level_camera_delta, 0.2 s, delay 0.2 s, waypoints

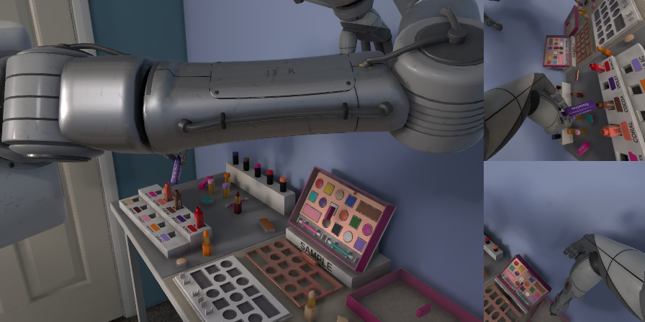R 214 191 807, 0 100 0, 71 0 71, 104, tips 9 -10 133, 25 112 135, 7 113 135, -11 113 131. L -180 440 1055, 20 86 47, -92 0 39, 6, tips 16 -34 134, 17 -63 135, 7 -49 68, -11 -46 61. Camera 614, -1 39 92, 100 3 0

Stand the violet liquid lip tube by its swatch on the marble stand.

R500500500500500500500 L518527439546550467494t502481493i503519492m500500500r500500501
